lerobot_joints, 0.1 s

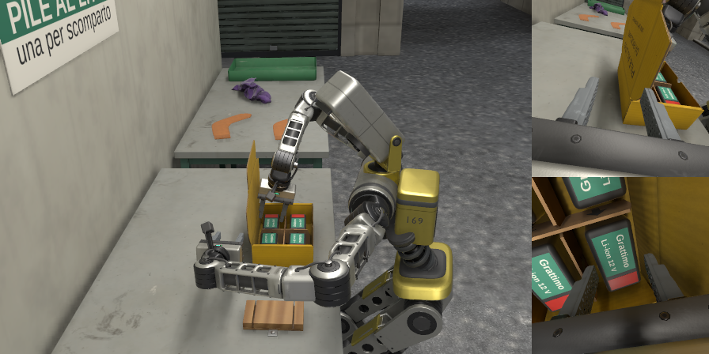R joints 123 5 -107 105 -74 77 -9, 371 24 71, 23 -10 -97, 95 23 21, 57. L joints 129 85 -135 92 -4 77 -94, 402 308 158, 12 -98 -14, -99 -12 0, 52. Torso joints 268. Base. Camera -86 1476 933, 28 -86 -43, -96 -29 -4
{"right_j1.pos": 122.9, "right_j2.pos": 5.5, "right_j3.pos": -106.8, "right_j4.pos": 105.3, "right_j5.pos": -74.2, "right_j6.pos": 76.8, "right_j7.pos": -9.1, "right_grip.pos": 51, "left_j1.pos": 129.5, "left_j2.pos": 85.2, "left_j3.pos": -135.1, "left_j4.pos": 91.5, "left_j5.pos": -4.0, "left_j6.pos": 77.4, "left_j7.pos": -93.9, "left_grip.pos": 47, "t1.pos": 267.9, "forward.pos": 0.0, "left.pos": 0.0, "turn_left.pos": 0.0}

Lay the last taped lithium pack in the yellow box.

{"right_j1.pos": 124.5, "right_j2.pos": 13.4, "right_j3.pos": -103.9, "right_j4.pos": 107.8, "right_j5.pos": -70.6, "right_j6.pos": 76.2, "right_j7.pos": -14.0, "right_grip.pos": 51, "left_j1.pos": 129.5, "left_j2.pos": 85.1, "left_j3.pos": -135.0, "left_j4.pos": 91.6, "left_j5.pos": -4.0, "left_j6.pos": 77.3, "left_j7.pos": -93.8, "left_grip.pos": 47, "t1.pos": 267.4, "forward.pos": 0.0, "left.pos": 0.0, "turn_left.pos": 0.0}
